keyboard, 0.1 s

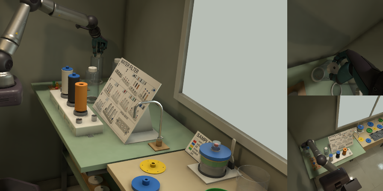R -234 555 2134, 0 100 0, 39 0 92, 34, tips 15 21 124, 23 70 125, 6 70 125, -10 40 61, -21 40 55. Base. Camera 744, 3 35 94, 100 -8 0

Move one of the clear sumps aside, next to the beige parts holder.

> r6 s9 e1 x15 ring 0 0 -2 little 0 0 -1
